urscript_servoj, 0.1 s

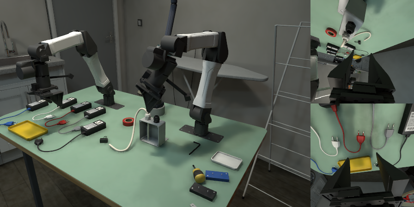R joints 1 23 77 79 90 -1, 396 -296 121, 2 -1 -100, -3 100 -1, 75. L joints 14 -15 105 69 63 -48, 297 193 185, 21 -52 -83, 92 39 -1, 45. Camera 958 691 540, -75 -54 -38, -59 81 0
servoj([0.0171, 0.3997, 1.3402, 1.3793, 1.5781, -0.0123]) # right
rq_move(0) # right
servoj([0.2366, -0.2652, 1.8350, 1.1986, 1.0996, -0.8349]) # left
rq_move(102) # left

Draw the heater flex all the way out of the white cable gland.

servoj([0.2762, -0.2939, 1.8614, 1.2143, 1.0038, -0.9418]) # left
